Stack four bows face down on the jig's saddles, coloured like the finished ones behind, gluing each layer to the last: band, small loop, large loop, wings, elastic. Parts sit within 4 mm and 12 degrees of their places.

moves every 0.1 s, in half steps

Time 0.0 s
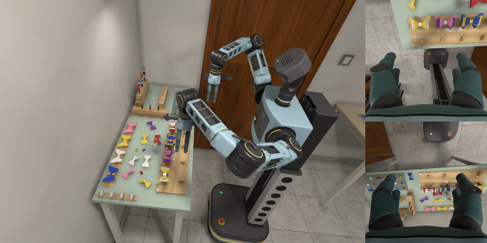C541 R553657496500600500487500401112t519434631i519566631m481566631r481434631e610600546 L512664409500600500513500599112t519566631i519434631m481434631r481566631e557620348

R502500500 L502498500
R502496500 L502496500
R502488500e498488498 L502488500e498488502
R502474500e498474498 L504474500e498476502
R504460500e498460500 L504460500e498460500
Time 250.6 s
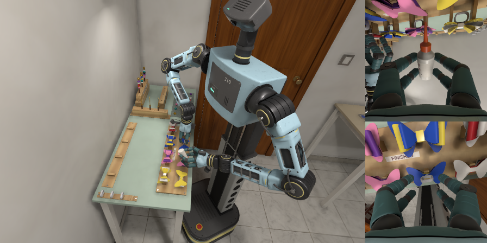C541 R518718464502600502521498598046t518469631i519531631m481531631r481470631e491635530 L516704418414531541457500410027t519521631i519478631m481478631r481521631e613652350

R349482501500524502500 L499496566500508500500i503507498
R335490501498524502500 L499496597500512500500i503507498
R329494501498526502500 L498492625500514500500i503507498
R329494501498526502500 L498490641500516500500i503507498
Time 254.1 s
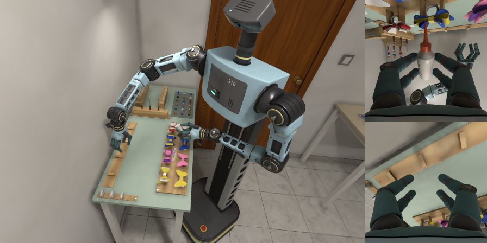C541 R431714436500600500547500588046t518469631i519531631m481531631r481469631e465627496 L510701461415531543455500411027t519521631i519478631m481478631r481521631e613665388

Li503507498 B500500576
Li503507498 B500500576
Li503507498 B500500574
Li503507498 B501500570
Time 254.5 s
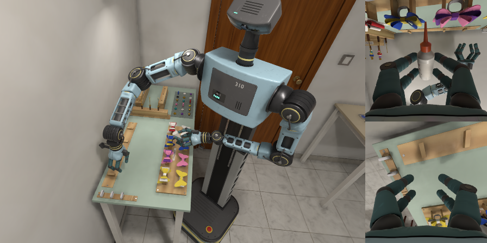C541 R436714404500600500526500597046t518469631i519531631m481531631r481469631e456627470 L508701446408531523476500403027t519521631i519478631m481478631r481521631e624665397

Li503507498 B501500563
Li503507498 B500501553
Li503507498 B500501542
Li503507498 B500500529
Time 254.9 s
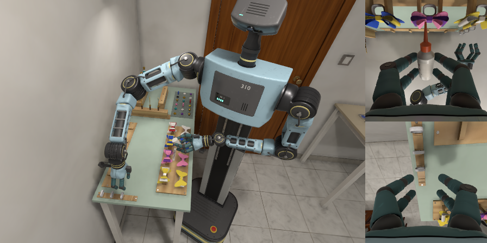C541 R444714381500600500510500600046t518469631i519531631m481531631r481469631e453627450 L509701435405531508492500400027t519521631i519478631m481478631r481521631e631665406

Li503507498 B500500516
Li503507498
Li503507498
Li503507498
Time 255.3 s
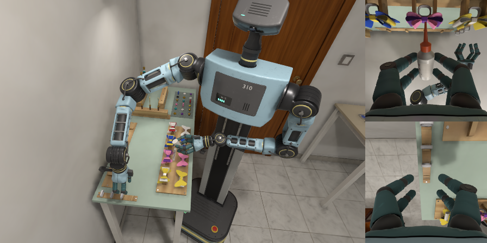C541 R446714378500600500507500600046t518469631i519531631m481531631r481469631e453627447 L509701433405531505495500400027t519521631i519478631m481478631r481521631e632665407

R504498500 Li503507498
Li503507498
Li503507498
Li503507498
Li503507498
Li503507498
Li503507498
Li503507498
Li503507498
Li503507498
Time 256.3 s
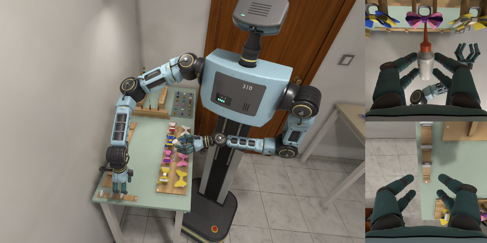C541 R446714378500600500507500600046t518469631i519531631m481531631r481469631e453627447 L509701433405531505495500400027t519521631i519478631m481478631r481521631e632665407

R502508502 L502508502i503507498
R502524502500502500500 L502526502i503507498
R502548502500504500500 L502546504i503507498e492496535
R500576502500508500500 L502564504i503507498e482500516
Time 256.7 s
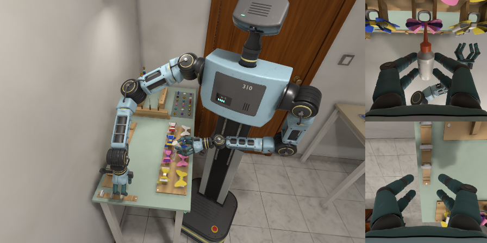C541 R446719378500600500508500600046t518469631i519531631m481531631r481469631e453629446 L509706433405531505495500400027t519521631i519478631m481478631r481521631e631665410

R502590502 L503566506i503507498e473506489
R500586502500506502500 L502556504i503507498e470510469
R502572502500504502500 L504538502i503507498e477508472
R502552502 Li503507498e488504483
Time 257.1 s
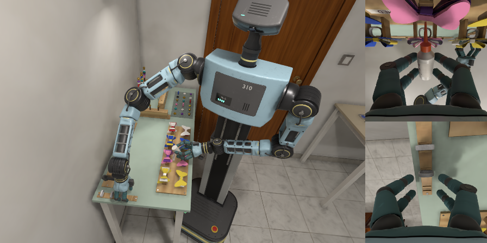C541 R446733378500600501512499599046t518469631i519531631m481531631r481469631e458635441 L509714434405531505495500400027t519521631i519478631m481478631r481521631e627666407

R504534504 Li503507498
R502518502 Li503507498
R502506502 L502500502i503507498
Li503507498
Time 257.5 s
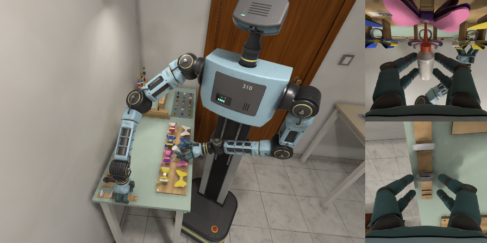C541 R446736378500600500512500599046t518469631i519531631m481531631r481469631e460637439 L509715434405531505495500400027t519521631i519478631m481478631r481521631e627666407

Li503507498
Li503507498
Rt500505500i500495500m500495500r500505500 Li503507498
Li503507498
Rt500505500i500494500m500495500 Li503507498
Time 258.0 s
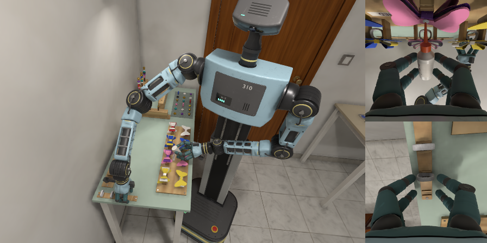C541 R446736378500600500512500599038t518473631i519528631m481527631r481473631e460637439 L509715434405531505495500400027t519521631i519478631m481478631r481521631e627666407

Rt500505500i500494500m500494500r500505500 Li503507498
Rt500505500i500494500m500494500r500505500 Li503507498
Rt500505500i500494500m500494500 Li503507498
Rt501500500i500499500m500494500r500505500 Li503507498
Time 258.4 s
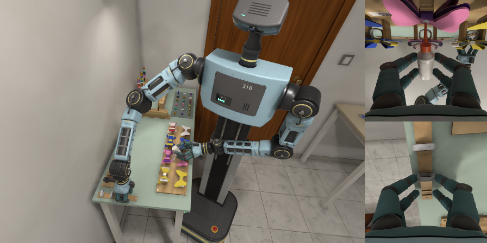C541 R446736378500600500512500599030t518477631i519524632m481521631r481478631e460637439 L509715434405531505495500400027t519521631i519478631m481478631r481521631e627666407

Rt500499500m500494500r500504500 Li503507498
Rm500494500r500504500 Li503507498
Ri500499499m500494500r500504500 Li503507498
Rm500494499r500504500 Li503507498
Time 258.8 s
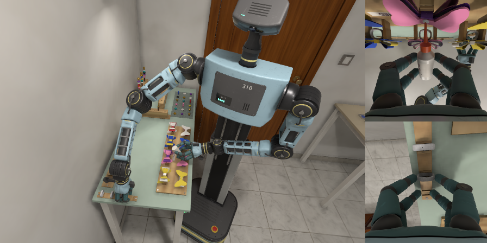C541 R446736378500600500512500599032t518475631i519524631m481514631r481482631e460637439 L509715434405531505495500400027t519521631i519478631m481478631r481521631e627666407

Rm500494500r500504501 Li503507498
Rm500495500r500504500 Li503507498
Rm500495500r500505500 Li503507498
Rm500495500r500506500 Li503507498
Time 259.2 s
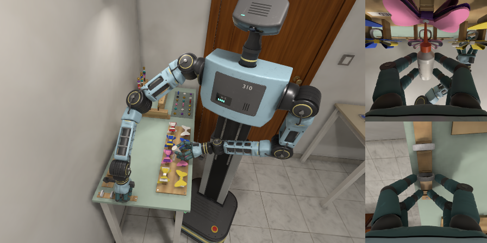C541 R446736378500600500512500599032t518475631i519524631m481508631r481487631e460637439 L509715434405531505495500400027t519521631i519478631m481478631r481521631e627666407

Rm500495500 Li503507498
Rr500505500 Li503507499
Rr500505500 Li503507499
Rt500502499i500498499m500498499r500502499 Li503507498
Rt500504499i500494499m500494498r500505498 Li503507498
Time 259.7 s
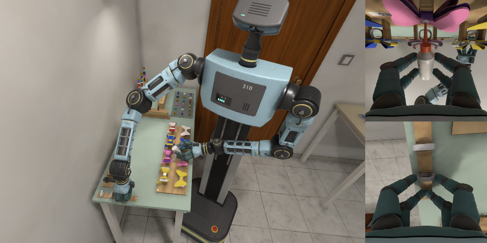C541 R446736378500600500512500599032t518476631i519524631m481506632r481492632e460637439 L509715434405531505495500400027t519521631i519477631m481478631r481521631e627666407

R502496500m500494497 L502496500i503507498
R502482500r500505498 L502478502i503507498
R502466500 L506458497i503507498
R502450502 L521438473500496502500i503507498e552484532
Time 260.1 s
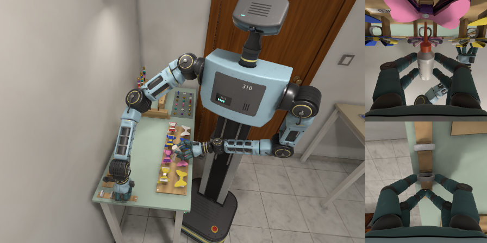C541 R446734378500600500512500599030t518477631i519523631m481504631r481492631e459636440 L509712434405531505495500400027t519521631i519478631m481478631r481521631e628666410

R504440502 L542432445498492502500i503507498e570486494
R506424503 L566444410498488502500i503507498e584482462
R515412508 L583462384500484502500i503507498
R548416531 L593476365500480502500i503507498
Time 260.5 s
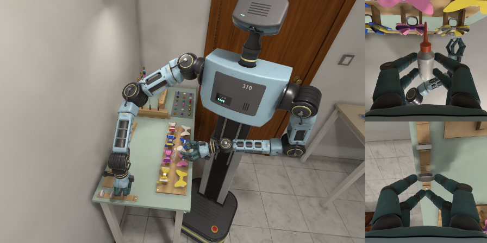C541 R446723378500600500512500599030t518476631i519523631m481504631r481492631e455631445 L517704422405531500500500400027t519521631i519478631m481478631r481521631e641663407

R585432561 L597484360500480502500i503507498
R617458587 L594486369498480500500i503507498e585454486
R634478600 L589488377498482500500i503507498e573458466
R641492605502498498500 L571488399498484500500i503507498e555464455
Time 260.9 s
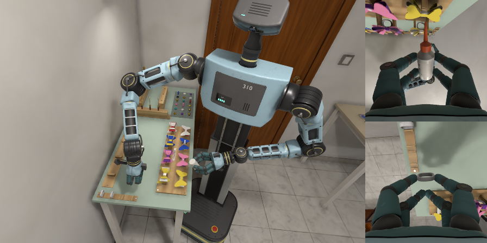C541 R462714390499600500512501599030t518476631i519523631m481504631r481492631e451626457 L533702400406531490510500401027t519521631i519478631m481478631r481521631e656656403

R642498603 L552492424500488502500i503507498
R642500603 L529494454500492502500i503507498
R643500605 Li503507498
R643500605 Li503507498
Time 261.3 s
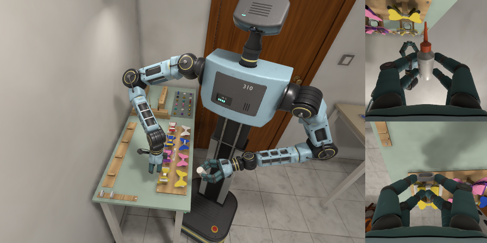C541 R484714406499600500511500599030t518476631i519523631m481504631r481492631e452625466 L539701390406531486515500401027t519521631i519478631m481478631r481521631e660652396

R643500605 Li503507498
R642500603500498498500 Li503507498
R640502601 Li503507498
R627514592e531554505 Li503507498
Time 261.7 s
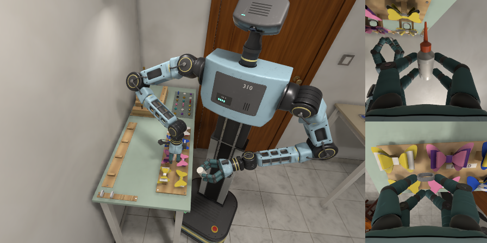C541 R507715423499600500510500599030t518476631i519523631m481504631r481492631e455631470 L539701390406531485516500401027t519521631i519478631m481478631r481521631e661652396

R609528578e531556492 Li503507498
R574542552e524544479 Li503507498
R539546528e513526470 Li503507498
R513536509e503512473 Li503507498
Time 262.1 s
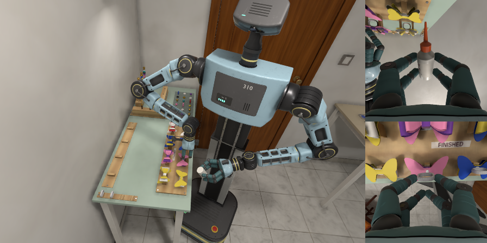C541 R521720433499600500510500599030t518477631i519523631m481504631r481492631e459638467 L539701390406531485516500401027t519521631i519478631m481478631r481521631e661652397

Re500504484 Li503507498
Li503507498
Li503507498
Li503507498
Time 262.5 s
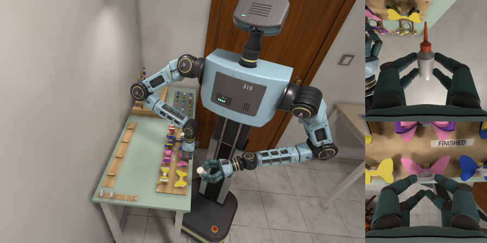C541 R522723433500600500510500599030t518477631i519523631m481504631r481492631e459639465 L539701390406531485516500401027t519521631i519478631m481478631r481521631e661652397

Li503507498
Li503507498
Li503507498
R500500500 L500500500i503507498
Li503507498
Li503507498
R500500502 Li503507498
Li503507498
Li503507498
R500500500 Li503507498
R500504500500502500500 Li503507498
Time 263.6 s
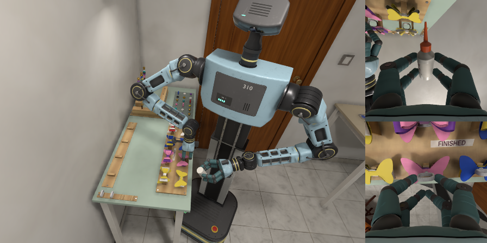C541 R521723433500600500510500599030t518477631i519523631m481504631r481492631e459639465 L539701390406531485516500401027t519521631i519478631m481478631r481521631e660652397

R500510502498506498500e497496488 Li503507498
R500516502e496496480 Li503507498
R500520502e496496478 Li503507498
R500518500500502500500e498500482 Li503507498
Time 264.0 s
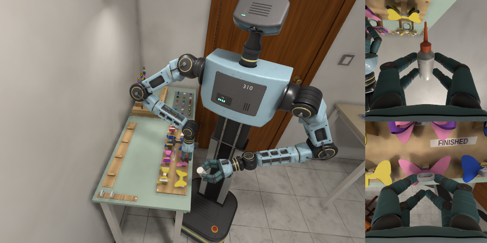C541 R521726433501600499513501599030t518477631i519523631m481504631r481492631e459638463 L539701390406531485516500401027t519521631i519478631m481478631r481521631e660652396

Li503507498
Li503507498
Li503507498
Li503507498
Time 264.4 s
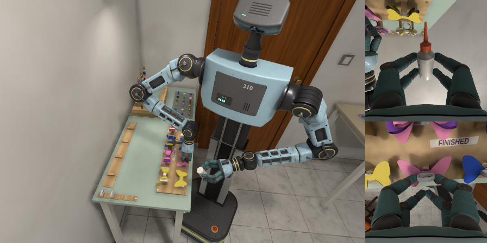C541 R521726433500600499513501599030t518477631i519523631m481504631r481492631e459638462 L539701390406531485516500401027t519521631i519478631m481478631r481521631e660652396

Li503507498
Rt500502500i500496499m500496499r500504499 Li503507498
Rt500501500i500499500m500499500r500501500 Li503507498
Rt500499500i500501500m500501500r500499500 Li503507498
Rt500497500i500503500m500503500r500497500 Li503507498
Rt500495500i500505500m500505500r500495500 Li503507498
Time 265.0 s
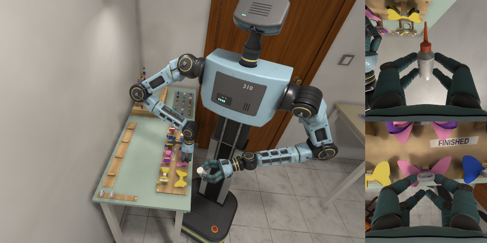C541 R521726433500600499513501599033t518475631i519524631m481506631r481490632e459638462 L539701390406531485516500401027t519521631i519478631m481478631r481521631e660652396

Rt500488500i500513500m500523500r500479500 Li503507498
Rt500492500i500508500m500523500 Li503507498
Rt500498500i500502500r500484499 Li503507498
Rt500503500r500493499 Li503507498
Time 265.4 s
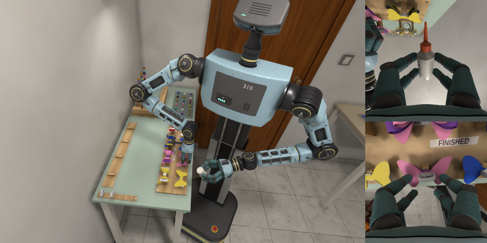C541 R521727433501600499513501599050t518466631i519533631m481527632r481472632e459638462 L539701390406531485516500401027t519521631i519478631m481478631r481521631e660652396

Li503507498
R500498502 Li503507498
R502484502 Li503507498
R500468500 Li503507498
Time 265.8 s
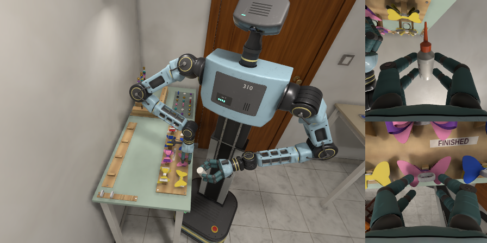C541 R521726433501600499513501599045t518469631i519531631m481530631r481470631e458638462 L539701390406531485516500401027t519521631i519478631m481478631r481521631e660652396

R487450491 Li503507498
R466442480500498500500 Li503507498
R431452458 Li503507498
R399470439 L498500502i503507498
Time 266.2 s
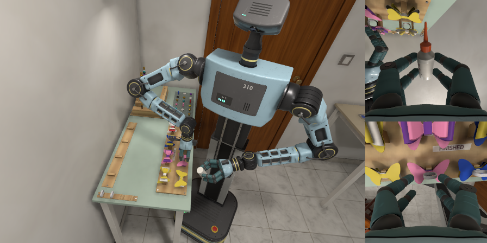C541 R517718430501600499512501599045t518469631i519531631m481530631r481470631e455632464 L539701390406530485516500401027t519521631i519478631m481478631r481521631e660652396

R375486424500498500500 L485502506500502500500i503507498
R364494417500496500500 L465504512500504500500i503507498e473520513
R360496415 L436506523500508500500i503507498e449536492
R360496415 L409508534500512500500i503507498
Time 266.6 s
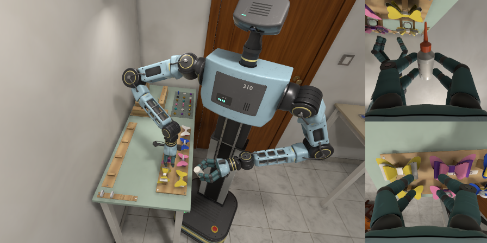C541 R496716418501600500510500599045t518469631i519531631m481530631r481470631e451622466 L534701391406530487514500401027t519521631i519478631m481478631r481521631e657655398

R362496415498498502500 L386510543500516500500i503507498
R362498415e491482475 L375514548500518498500i503507498
R362498415500496502500e492486465 L380524546500518498500i503507498
R362498415 L396534542500518498500i503507498
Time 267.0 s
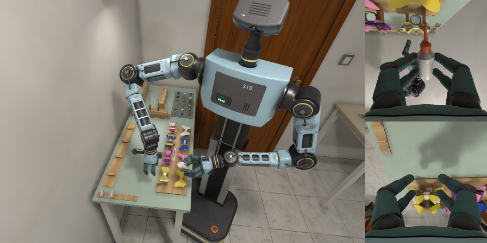C541 R472716404501600500509500600045t518469631i519531631m481530631r481470631e449619463 L515703399405530494506500400027t519521631i519478631m481478631r481521631e639663390

R362496417 L431542528i503507498
R364496417498498502500 L466542518i503507498
R366496417498496502500 L491532507i503507498
R370502420 L502520504i503507498
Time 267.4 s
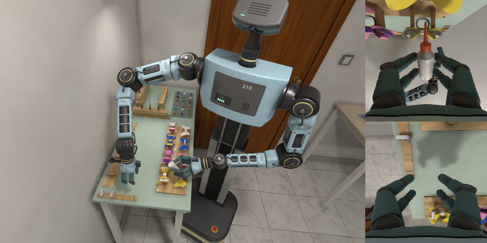C541 R449716390501600500508499600045t518469631i519531631m481530631r481470631e449620454 L505710402405531500500500400027t519521631i519478631m481478631r481521631e629666395

R392526432498496502500 Li503507498
R416552449 Li503507498
R450564469 Li503507498
R479560488 Li503507498
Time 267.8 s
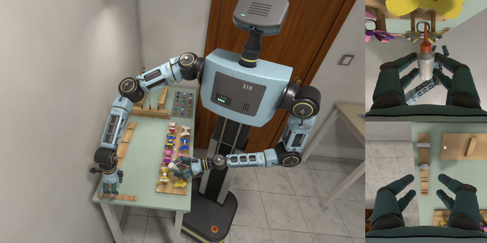C541 R433722380502600500506500600045t518469631i519531631m481530631r481470631e453626441 L505711402405531500500500400027t519521631i519478631m481478631r481521631e629666396

R496542498 Li503507498
Li503507498
Li503507498
Li503507498
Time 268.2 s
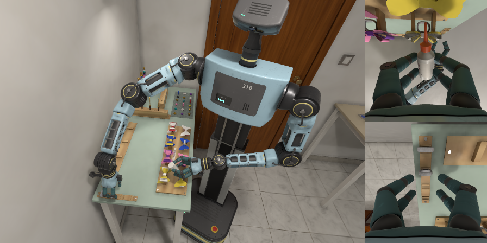C541 R432728380501600500506500600045t518469631i519531631m481530631r481470631e455629438 L506711402405531500500500400027t519521631i519478631m481478631r481521631e629666396

Li503507498
Li503507498
Li503507498
Li503507498
R504496502 L504498502i503507498
R506496501 Li503507498
Li503507498
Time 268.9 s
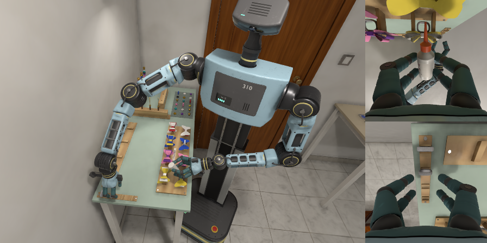C541 R433728380500600500506500600045t518469631i519531631m481530631r481470631e455629439 L506711402405531500500500400027t519521631i519478631m481478631r481521631e629666396

R504498502 Li503507498
Li503507498
Li503507498
Li503507498
R504508500 L502502502i503507498
R504528498500502502500 L504510502i503507498
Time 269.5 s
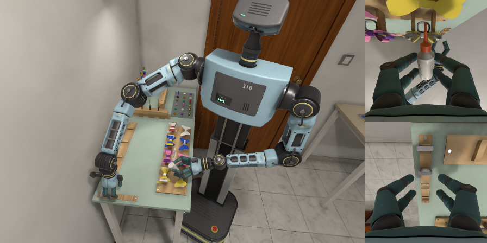C541 R433729380500600500506500600045t518469631i519531631m481530631r481470631e455629439 L506711402405531500500500400027t519521631i519478631m481478631r481521631e629666396

R506542495 L504518502i503507498
R504546498 L504522502i503507498
R504536500500502500500 L504520502i503507498
L504514502i503507498
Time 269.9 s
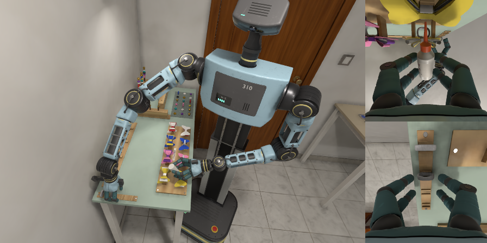C541 R433736379500600500507500600045t518469631i519531631m481530631r481470631e459633434 L506714402405531500500500400027t519521631i519478631m481478631r481521631e628666404

R502508500 L504506502i503507498
Li503507498
Li503507498
Li503507498
Rt500505500i500495500m500494500r500505500 Li503507498
